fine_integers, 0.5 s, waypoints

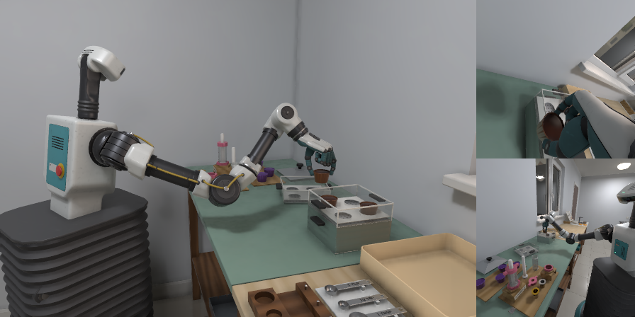R 522 -616 188, 5 -11 -99, 37 -92 12, 30, tips 15 16 124, 15 76 125, 6 45 63, -11 43 56, -22 42 50. Base. Camera -504 -1128 521, 74 63 -25, 65 -76 -1
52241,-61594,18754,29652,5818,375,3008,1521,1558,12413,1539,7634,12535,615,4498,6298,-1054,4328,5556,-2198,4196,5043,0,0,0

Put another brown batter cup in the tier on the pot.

43566,-73188,19745,30188,1452,99,1470,1539,2482,12308,1610,6761,12430,617,4502,6293,-1027,4274,5573,-2154,4192,5040,12,-10,-2
